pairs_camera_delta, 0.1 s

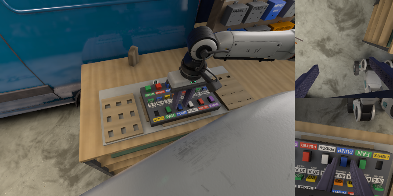R 129 24 523, 0 59 80, -96 22 -16, 32. L -484 147 175, 0 60 80, 77 -51 38, 128. Base. Head -28 53. Camera 504, 0 -59 -80

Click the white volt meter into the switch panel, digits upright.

R: position x=-13 y=-30 z=-2 rotation rx=+0.0 ry=+2.4 rz=+3.2 grip=+8 | L: position x=+0 y=+0 z=+0 | base forward=+0 left=+0 turn_left=+0.0 | head pan=-0.1 tilt=+0.0
